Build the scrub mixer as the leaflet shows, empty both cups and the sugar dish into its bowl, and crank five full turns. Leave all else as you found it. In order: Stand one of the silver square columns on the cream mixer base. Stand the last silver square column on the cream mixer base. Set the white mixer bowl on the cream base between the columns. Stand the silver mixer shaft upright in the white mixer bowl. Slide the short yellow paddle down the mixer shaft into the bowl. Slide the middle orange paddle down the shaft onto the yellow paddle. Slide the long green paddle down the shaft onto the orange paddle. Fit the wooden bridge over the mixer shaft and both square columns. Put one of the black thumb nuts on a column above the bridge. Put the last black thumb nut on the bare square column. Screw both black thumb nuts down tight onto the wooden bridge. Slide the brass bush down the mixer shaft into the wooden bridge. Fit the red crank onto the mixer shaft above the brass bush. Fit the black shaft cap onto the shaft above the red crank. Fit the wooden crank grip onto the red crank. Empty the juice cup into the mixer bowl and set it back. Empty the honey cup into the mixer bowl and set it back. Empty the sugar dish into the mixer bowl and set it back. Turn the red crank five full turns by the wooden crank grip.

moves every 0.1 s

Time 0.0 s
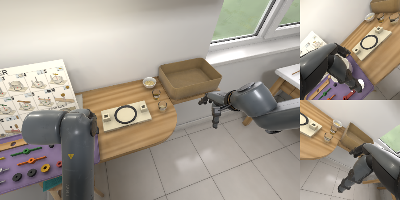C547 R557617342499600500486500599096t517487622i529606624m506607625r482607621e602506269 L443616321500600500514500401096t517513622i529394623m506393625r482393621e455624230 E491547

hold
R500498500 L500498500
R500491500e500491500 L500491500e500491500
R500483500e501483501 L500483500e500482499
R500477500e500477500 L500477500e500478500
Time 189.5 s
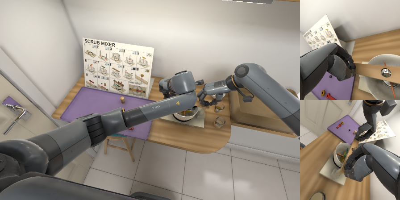C553 R567640355500600501404500530019t516528623i525564624m506565624r487541561e608583265 L521641368501600499540499408020t517470623i525434624m506434624r487459558e452603301 E511553

R500500500500507500500 L500501499500507500500r500499499
R500500500500517500500r500501497 L500501499500517500500
R500500500500523500500 L499501499500523500500
R499500500500524500500 L499501500500525500500
R500500500501524500500t503514497r500501498 L500502500499525500500e475495503
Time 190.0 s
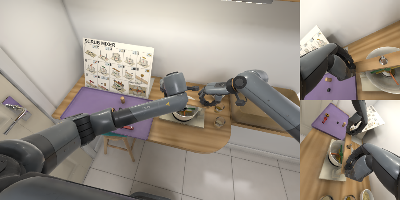C552 R567640356500600500418500557019t515529623i525564624m506565624r487542558e611584259 L522641368500600499510499401020t517470623i525434624m506434624r487458557e443603302 E511553

R500500500501524501500 L500502500499524499500
R500500501501524501500 L499502500499524499500
R500500501500525500500 L499502500499524500500
R500500500500525500500 L500502500500524500500
R500500501501524500500 L500502501500524499500
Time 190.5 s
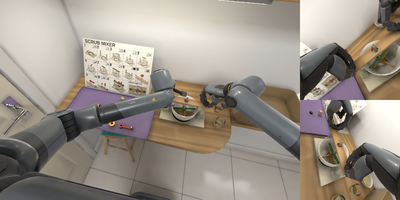C552 R567640355500600501451499587019t515528623i525564624m506565624r486542556e612588251 L522641368500600499465499406019t518470623i525434624m506435624r487458557e432599303 E511553

R501500501501524500500 L499503501499524499500
R501500500500525500500 L500503500499524500500
R501500501500525500500t505514496 L500503500499524500500e487485509
R501500501501525500500 L500503500499524500500
R501500501501520500500 L500503500499520500500
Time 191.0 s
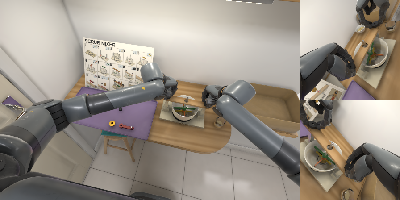C553 R567640355500600501498499600020t515528623i525563624m506566624r486542556e606597248 L522640368501600499425500434019t518470623i525434624m506435624r487458557e425592307 E511553

R501500501500513500500 L500503500499513500500t500486496r500499499
R501501500500497500500 L501500500500497500500
hold
hold
hold
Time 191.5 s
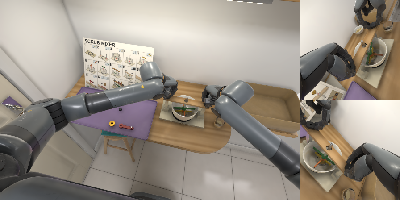C553 R567640356499600502498498600019t518529623i525563624m506566624r486542556e605598248 L522640368501600499425500434019t516470623i525434624m506434624r486457556e424592307 E511553

hold
L500501501500510500500
L500501500500520500500
L500501500500524500500
L500501501499525500500
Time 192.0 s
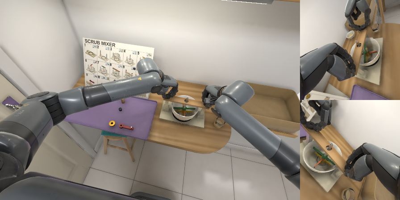C553 R567640356500600502498498600019t518529623i525563624m506566624r486542556e606598248 L522640367501600500412501453019t517470623i525434624m506434624r486457556e424587310 E511553

L500501501499525500500
L500501500500525501500
L500501500500525501500
L500502500499525500500
L500501500499525500500
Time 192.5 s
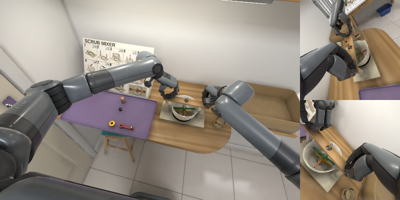C553 R567640355500600502498498600019t518529623i525563624m506566624r486542556e606598248 L522640368501600499400501503019t517470623i525434624m506435624r486457556e428581315 E511553

L501501500500524500500
L501501500500515500500
Rt501513496i500494498m500491497
hold
L501501499500501500500
hold
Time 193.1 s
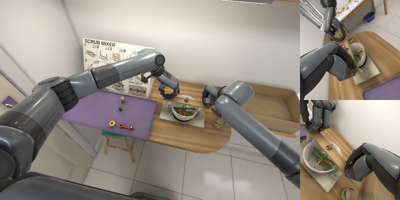C553 R567640355500600501498499600019t517529623i525563624m506565624r486542556e606598248 L522640368501600500402501521019t518470623i525434624m506435624r486457556e433580317 E511553

hold
L501500499499500501500t499489497i500505499m500504499
L501499499499497501500t500496499i500502500m500501500
L502500499500484501500t500501500i500499500m500499500
L501500499500469501500t500501500i500499500
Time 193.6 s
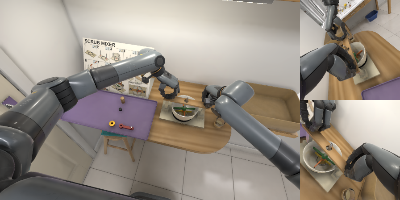C553 R567640355499600501498499600019t517529623i525563624m506565624r486542556e605597248 L522640367500600499401500510022t518472623i525434625m506434624r486457556e431580316 E511553

R501500499 L501500499500462501500t500501500i500498500m500498500
L501500500501460500500t501502500i500497500m500498500
L502499500502460500500t500506500i501494500m500494500r500501502
L502499500501461500500t500507500r500501505
L502499500501461500500t499505500r500501505
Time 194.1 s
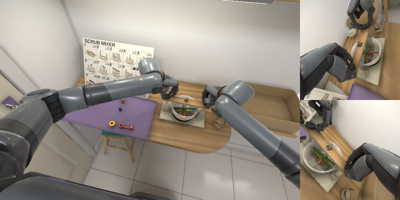C553 R567640355500600501498499600019t517529623i525563624m506565624r486542556e606597248 L522640367500600497419498442033t518477623i526428625m506428624r487458558e424587310 E511553

L501498500502460500500r500501505
L502498500502460500500r500501505
L501499501501463500500t499496500i500503500m500502500r500501505
L501500501501477501500t499491500i499508500m500508500
L500501500501491501500t500498500i500503500m500502500
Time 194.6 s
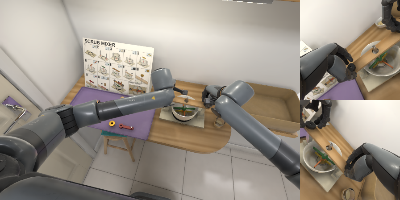C553 R567640355500600501498498600019t517529623i525563624m506565624r486542556e605597248 L522640367501600498469498405030t517476624i526430625m506429624r487459566e432597305 E511553

Lt501495499i500502499m500502499
L500501500t501490498i500505499m500504499r500500497
Lt501484496i499508498m500508498
Lr500500497
L501500501500502500500r500500497
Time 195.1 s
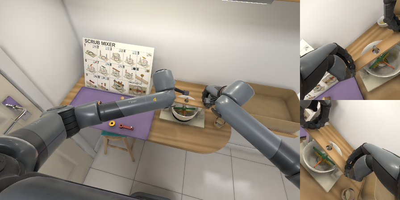C553 R567640355500600501498498600019t517529623i525563624m506565624r486542556e606597248 L522641367500600498471498404021t517471623i525434624m506434624r487459563e432597305 E511553

L500500500500511500500t501487497r500500497
L500500500500520500500r500500497
L500500500500524499500r500500497
L500500500499525499500e485485507
L501500500499525500500r500499498
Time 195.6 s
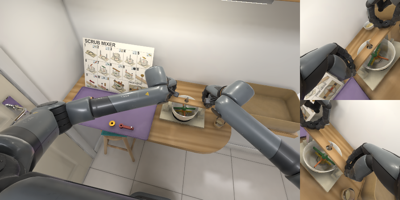C553 R567640355500600501498499600019t517529623i525563624m506566624r486542556e606597248 L522641367501600498441499419019t519470623i525434624m506435623r487459559e426593307 E511553

L501501500500523500500
L501500500500518499500
L501500500499512499500t497488496i500506499r500499499
L501501500499509500500
L501500500500497500500
